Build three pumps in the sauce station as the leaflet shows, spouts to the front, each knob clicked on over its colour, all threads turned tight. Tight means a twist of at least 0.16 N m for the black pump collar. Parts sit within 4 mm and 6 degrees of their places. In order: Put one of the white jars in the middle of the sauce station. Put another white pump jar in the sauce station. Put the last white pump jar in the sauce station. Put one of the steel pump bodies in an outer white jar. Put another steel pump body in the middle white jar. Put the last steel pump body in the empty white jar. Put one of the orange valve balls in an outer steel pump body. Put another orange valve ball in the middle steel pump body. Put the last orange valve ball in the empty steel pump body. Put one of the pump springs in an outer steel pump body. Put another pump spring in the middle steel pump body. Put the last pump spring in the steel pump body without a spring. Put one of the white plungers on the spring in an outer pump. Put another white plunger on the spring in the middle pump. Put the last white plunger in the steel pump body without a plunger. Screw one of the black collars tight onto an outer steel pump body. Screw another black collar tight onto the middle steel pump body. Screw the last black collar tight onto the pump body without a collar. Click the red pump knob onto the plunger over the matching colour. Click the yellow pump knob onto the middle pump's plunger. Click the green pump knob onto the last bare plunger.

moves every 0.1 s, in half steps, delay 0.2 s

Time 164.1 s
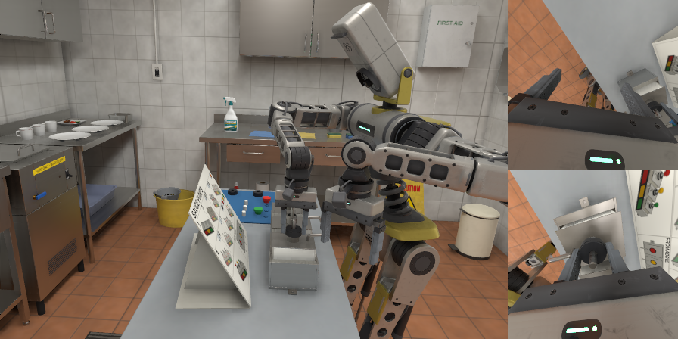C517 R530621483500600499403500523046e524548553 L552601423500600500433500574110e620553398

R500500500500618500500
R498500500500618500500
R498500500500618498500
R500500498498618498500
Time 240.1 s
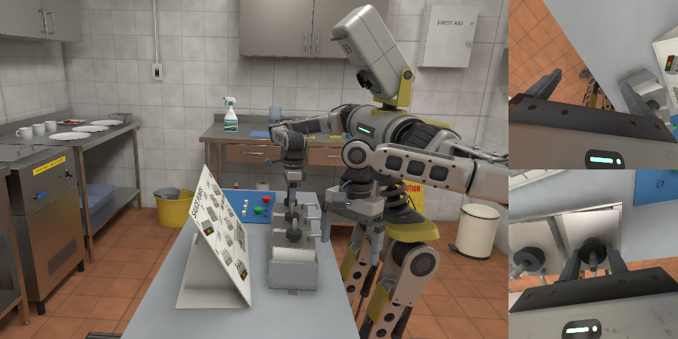C517 R534622541500600500509500600045e527573613 L552601423500600500433500574110e620554398

R500500500500592500500
R500500500500544500500
hold
hold
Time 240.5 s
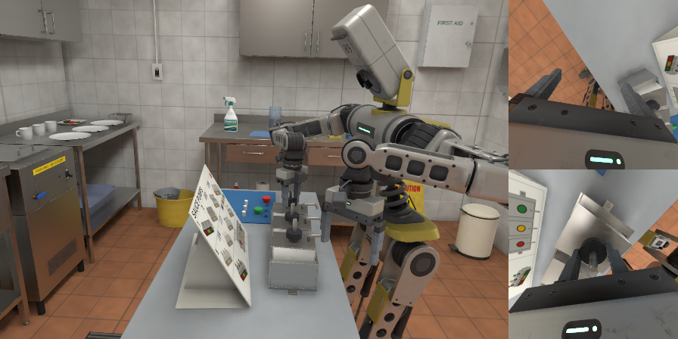C517 R534622541500600500578499562045e528576612 L552601423500600500433500574110e620554398

R500500502498500500510
R500500502498500500508
R500500500500492500500
R500500498500452500500
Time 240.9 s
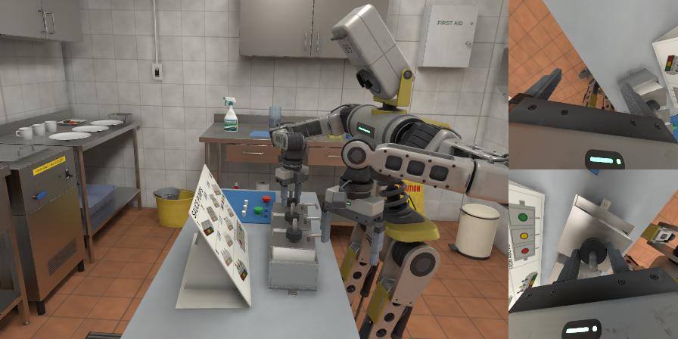C517 R534622541500600500581500558055e529576613 L552601423500600500433500574110e620554398

R500500498500408500500
R500500500500386500500
R500500500500382500500
R500500502500382500500
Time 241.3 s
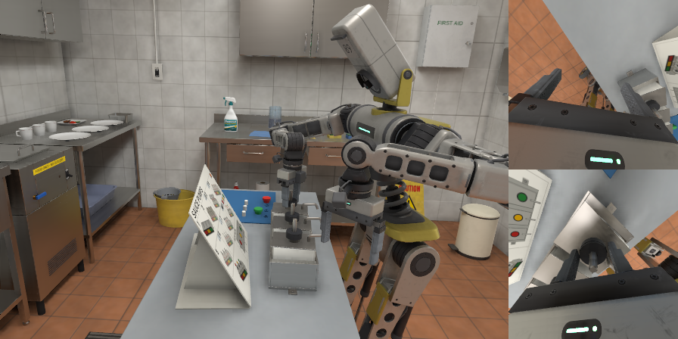C517 R534622541500600500556500583053e528575613 L552601423500600500433500574110e620554398

R500498500498382500500e495476503
R500500500500382500500
R500500500500384500500
R500500500500384500500
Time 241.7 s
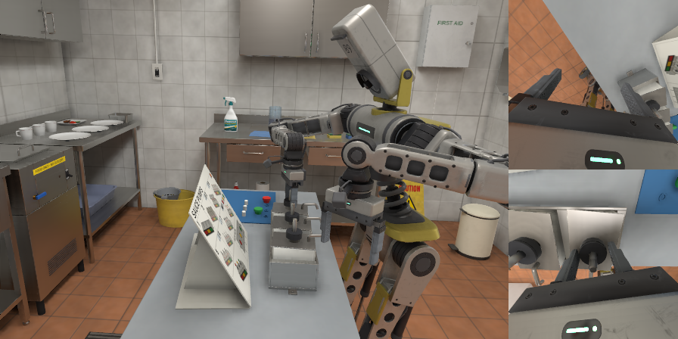C517 R534622541500600500471500596053e527571613 L552601423500600500433500574110e620554398

R500500500498382500500
R500500498498382500500
R500500500500382500500
R500500500500382500500e496480499
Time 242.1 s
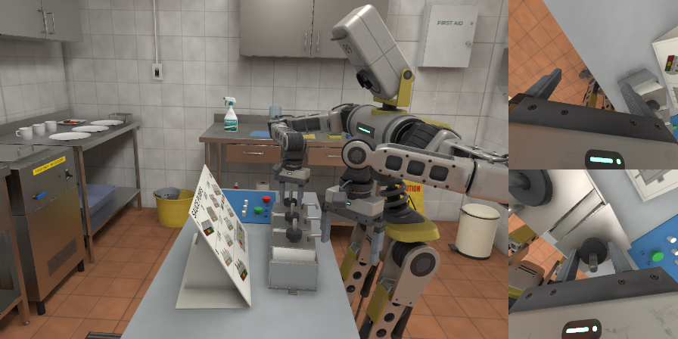C517 R534622541500600500408500538053e526568613 L552601423500600500433500574110e620554398

R500498500500382500500
R500500500500384500500
R500500500500384500500
R500500500500382500500
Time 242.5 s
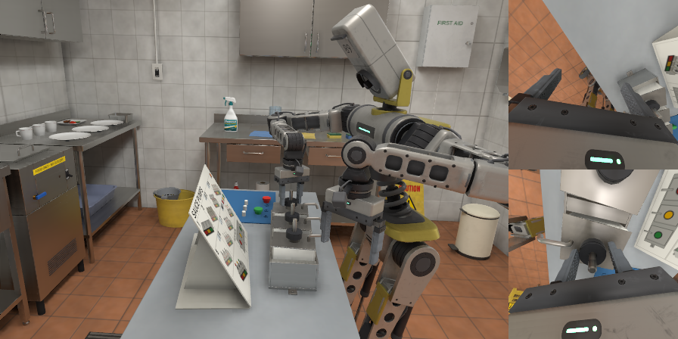C517 R534622541500600500412500452053e526564613 L552601423500600500433500574110e620554398

R500500500500382500500
R500500500500382500500
R500500500500382500500
R500500500500382500500e497484497
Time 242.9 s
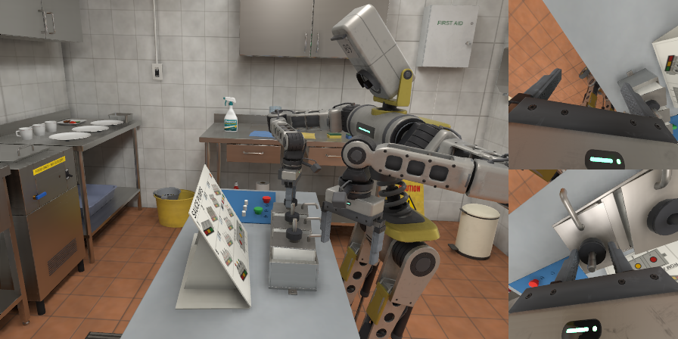C517 R534622541500600500481500402053e525562613 L552601423500600500433500574110e620554398

R500500500500384500500
R500500500500384500500
R500500500500390500487
R500500500500432500500
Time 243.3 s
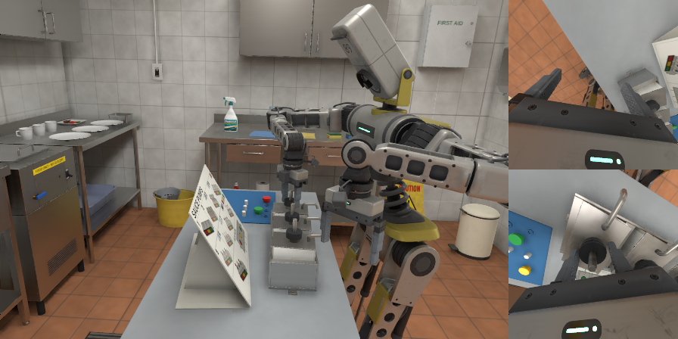C517 R534622541500600500572500430053e525559612 L552601423500600500433500574110e620554398

R500500500500476500500
hold
R500500500500508500494
R500500500500550500500
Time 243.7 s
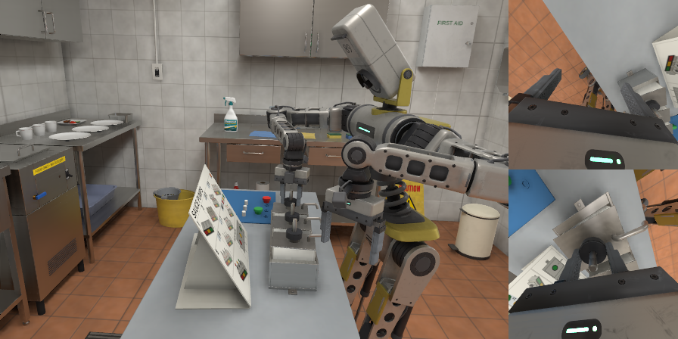C517 R534622541500600500594500466044e524558612 L552601423500600500433500574110e620554398

R500500500500594500500e500504502
R500500500500614500500
R500500500500618500500
R500500500500618500500
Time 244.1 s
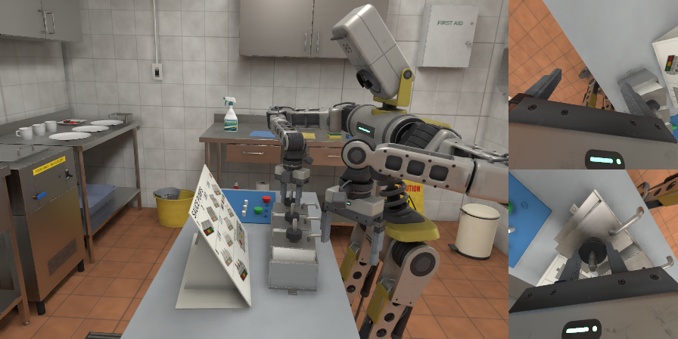C517 R534622541500600500576500435044e525559612 L552601423500600500433500574110e620554398

R502500500500618500500
R502500500500618500500
R500500500500618500500e502508500
R500500498500618500500
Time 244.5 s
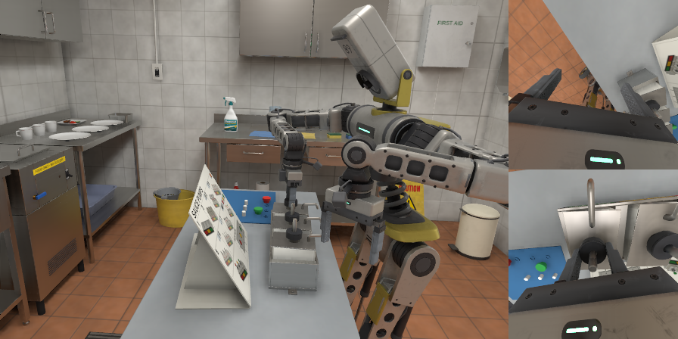C517 R534622541500600500497500400044e525562613 L552601423500600500433500574110e620554398

R500500498500618500500
R500500500500618500500
R498500500500620500500
R498500498500620500500
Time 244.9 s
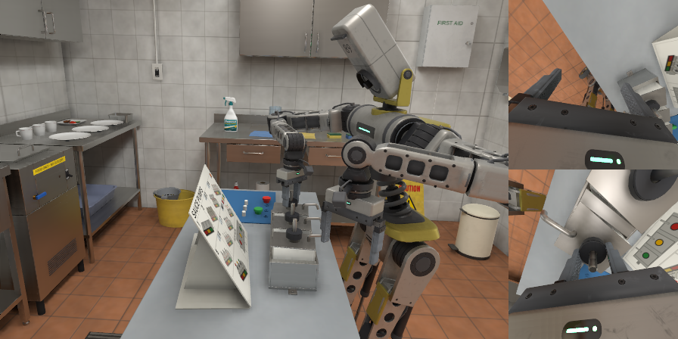C517 R534623541500600500421500439044e526565613 L552601423500600500433500574110e620554398

R500500498500618500500e500506502
R500500498500618500500
R500500500500618500500
R500500500500618500500
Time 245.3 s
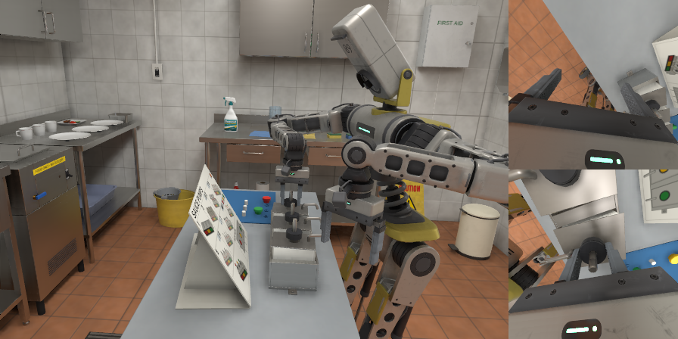C517 R534623541500600500403500524044e526568613 L552601423500600500433500574110e620554398

R498500500500610500500
R498500500500568500500
R498500500500524500500
hold
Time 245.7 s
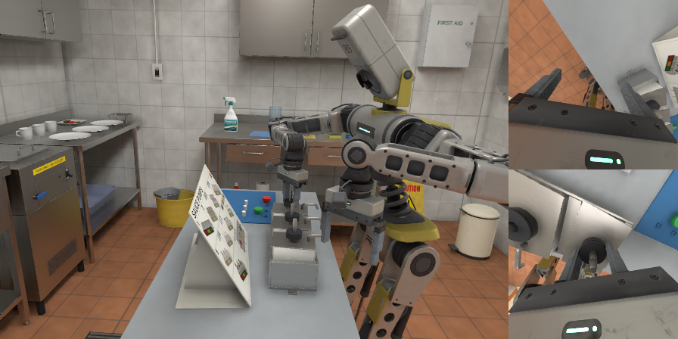C517 R534623541500600500455500589044e527571613 L552601423500600500433500574110e620554398

hold
R498500500500516500500
R498500500500532500500
R498500500500536500500
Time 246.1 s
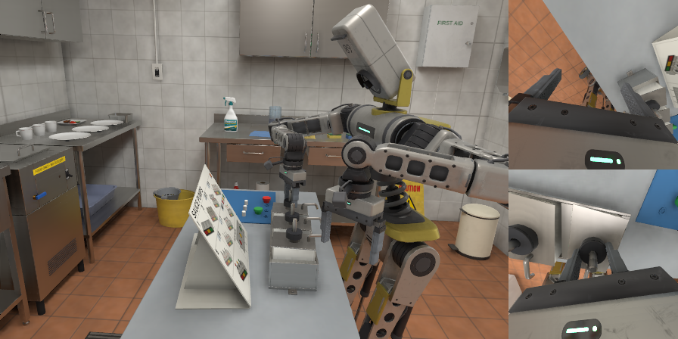C517 R534623541500600500465500594044e527571613 L552601423500600500433500574110e620554398

R498500500500536500500
R498500500500536500500
R498500500500536500500
R498500500500536500500
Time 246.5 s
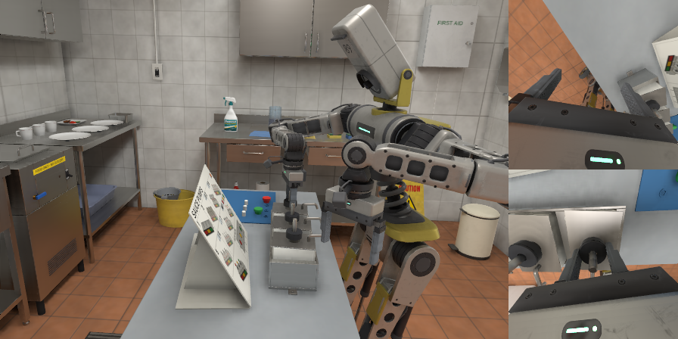C517 R534623541500600500490500599044e528573613 L552601423500600500433500574110e620554398

R498500500500538500500
R498500500500538500500
R498500500500538500500
R498500500500538500500e500498500
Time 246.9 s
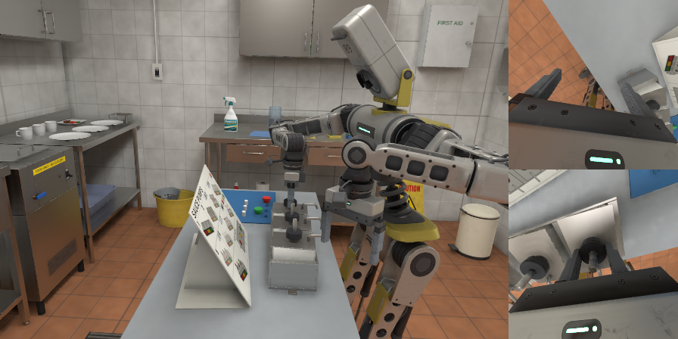C517 R534623541500600500517500598044e528574613 L552601423500600500433500574110e620554398

R498500500500538500500
R498500502500538500500
R498500502500538500500
R500500500500500500500
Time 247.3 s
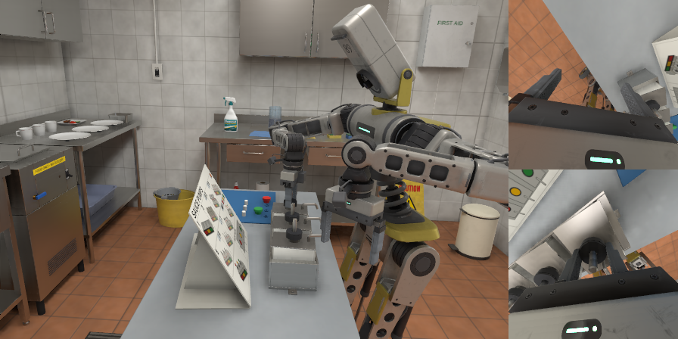C517 R534623541500600500543500590044e528575613 L552601423500600500433500574110e620554398

hold
R502500500500492500504
R500500500
hold
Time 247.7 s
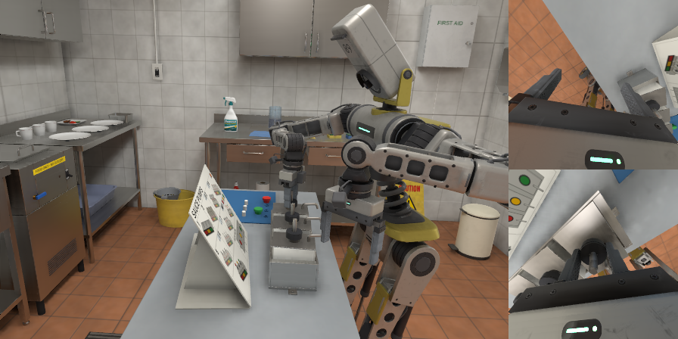C517 R534623541500600500549500587045e528575613 L552601423500600500433500574110e620554398

R500500500500500500517
hold
hold
hold
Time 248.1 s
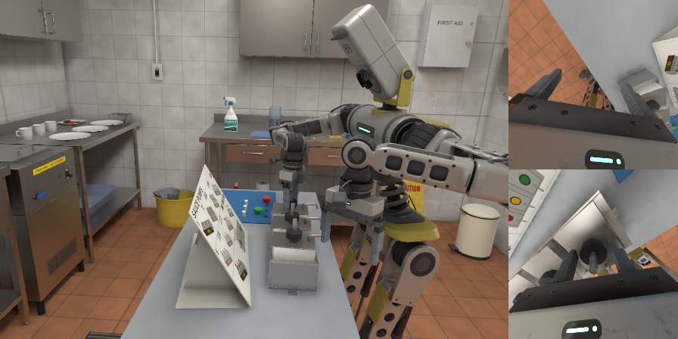C517 R534623541500600500549500587062e528575613 L552601423500600500433500574110e620554398

R500476500
R499452504
R486440520
R471444544500502500500
R455476572500506500500
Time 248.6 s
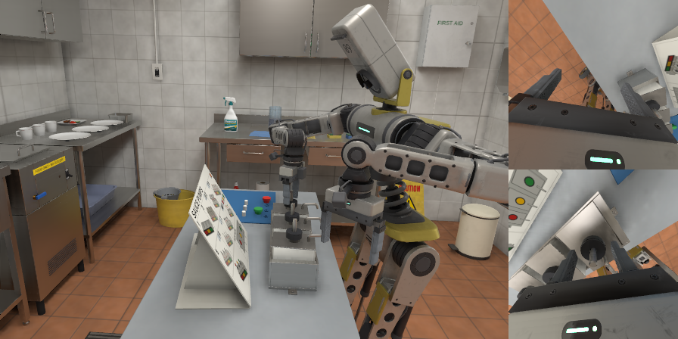C517 R534618541500600500549500587062e527573613 L552601423500600500433500574110e620554398

R444514595500508500492
R447534609500506500500
R459538616500506500500
R472538619
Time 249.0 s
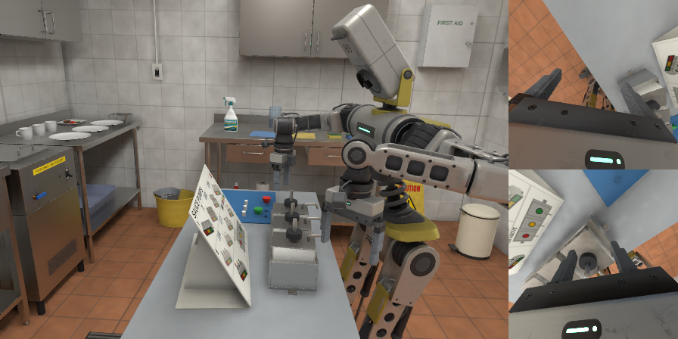C517 R525612556500600500552500586057e535568627 L552601423500600500433500574110e620554398

R480538619500504502500
R487538620
R491536621502502500500
R495536622502502500500
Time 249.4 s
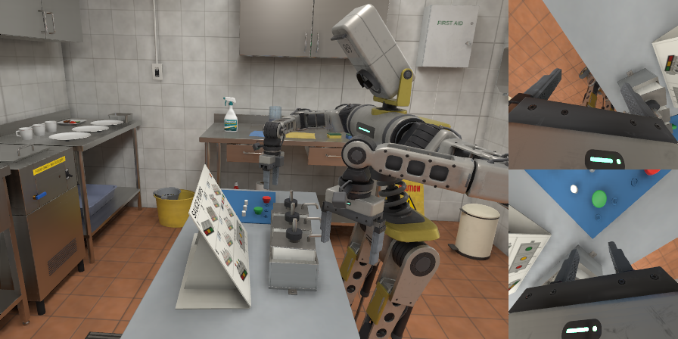C517 R518621582500600499555501584054e554564644 L552601423500600500433500574110e620554398

R497536620500502500500
R499534613
R501532602
R501524578500502502500
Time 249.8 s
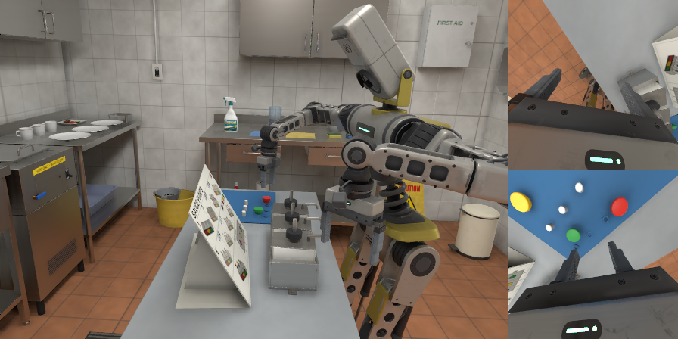C517 R517629608500600499556500583054e571557653 L552601423500600500433500574110e620554398

R499514551
R500506525
R499502506502500500500
hold
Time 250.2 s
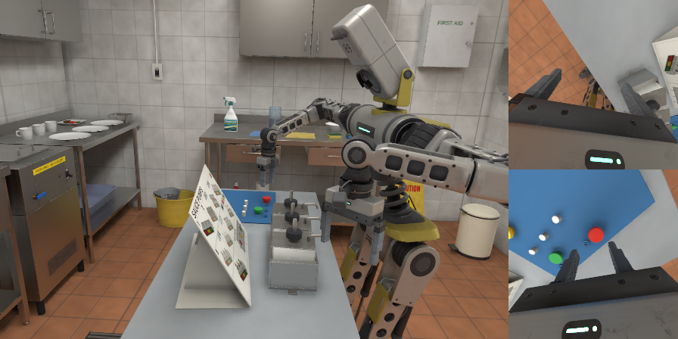C517 R517634625500600499557501582054e578553655 L552601423500600500433500574110e620554398

hold
hold
R500516500
R502532500
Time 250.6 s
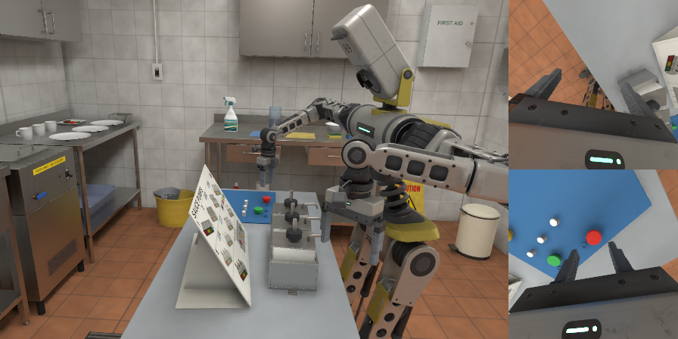C517 R517634626500600500557500582054e578553655 L552601423500600500433500574110e620554398

R502546500
R500552500
R500554500
R502550500
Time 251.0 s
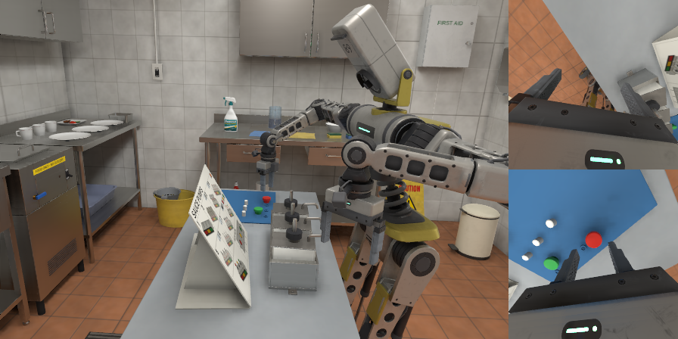C517 R517641626500600500557500582054e576555654 L552601423500600500433500574110e620554398

R500540500
R500528502
R500514500500500500500
hold
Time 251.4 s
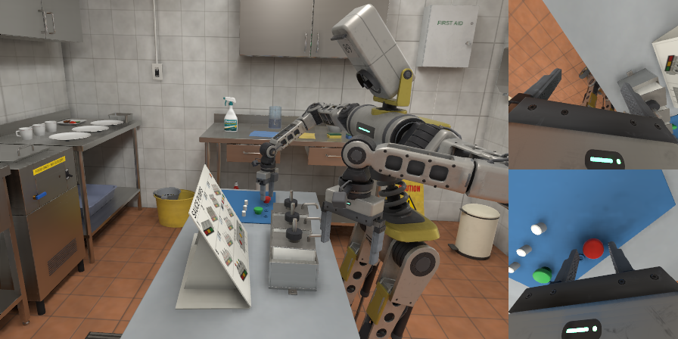C517 R517651626500600500557500582054e573559653 L552601423500600500433500574110e620554398

hold
hold
R500500500500500500477
hold
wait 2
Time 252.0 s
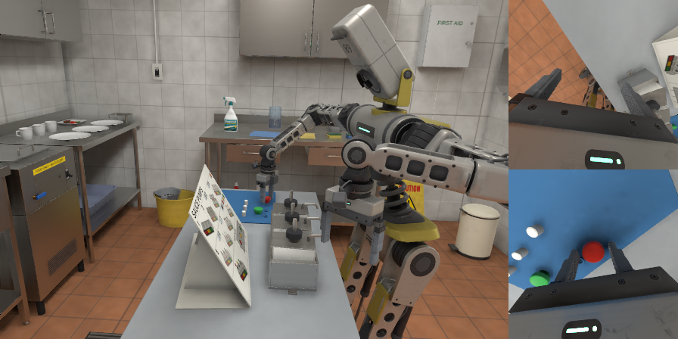C517 R517653626500600500557500582054e572559653 L552601423500600500433500574110e620554398

hold
R500500500500500500493
R500500500500500500504
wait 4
R499476496
R499452486
R496440454
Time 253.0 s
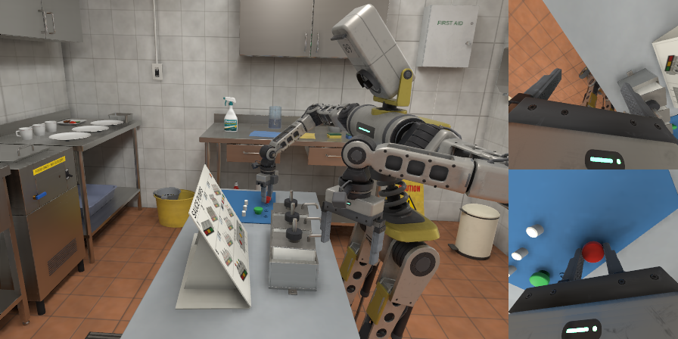C517 R517653626500600500557500582036e572559653 L552601423500600500433500574110e620554398

R491440418
R486442396
R487444388e447516482
R488446386e434518472
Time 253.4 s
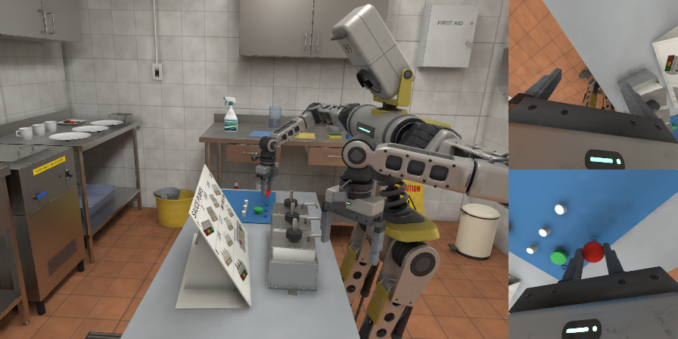C517 R516640614500600500557500582036e572558653 L552601423500600500433500574110e620554398

R488446386
R490450383500498498500
R492450383
R495452382
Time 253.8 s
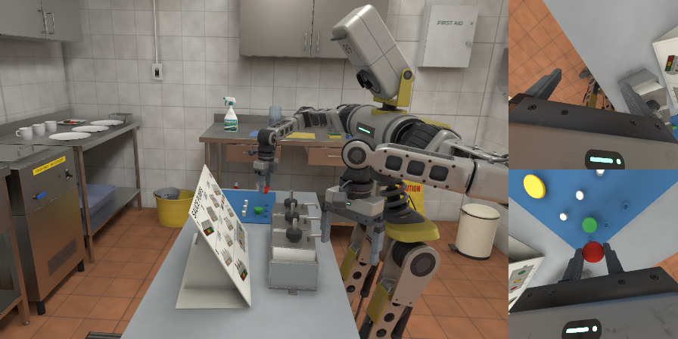C517 R513628589500600500557500582036e558563647 L552601423500600500433500574110e620554398

R499454381
R503458380
R507460379498498500500
R513464378
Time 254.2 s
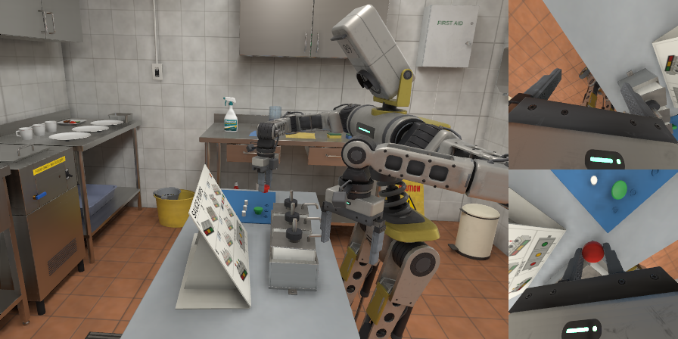C517 R512617563500600500556499583036e540567632 L552601423500600500433500574110e620554398

R519468379e442492390
R523470378e450476390
R527474377e459466386
R531480378500498500500e472472385
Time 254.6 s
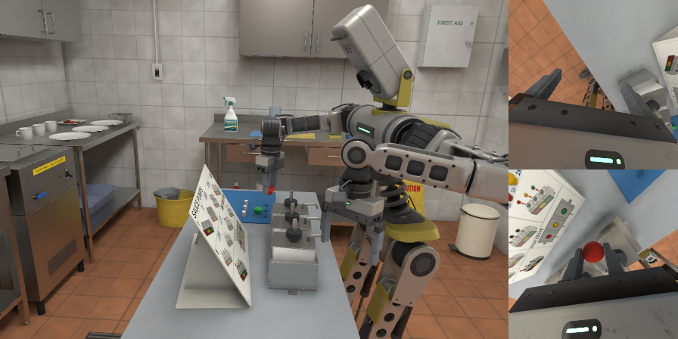C517 R516609533500600500556500583036e522566604 L552601423500600500433500574110e620554398

R536482379
R538482380
R538484380
R536486387
